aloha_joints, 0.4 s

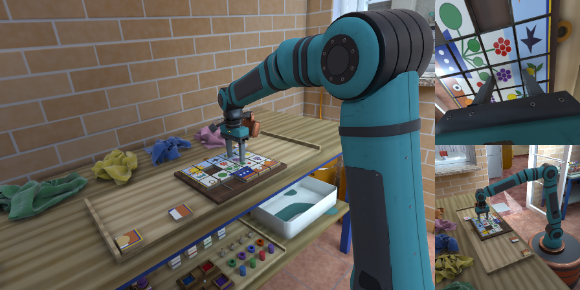R joints 13 8 102 0 70 72, 707 -148 50, 0 0 -100, 100 9 0, 58. Camera -20 380 457, 79 -49 -37, -55 -83 -9
[0.225, 0.142, 1.779, 0.001, 1.218, 1.258, 0.53]

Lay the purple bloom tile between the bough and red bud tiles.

[0.228, 0.145, 1.752, 0.001, 1.243, 1.255, 0.53]
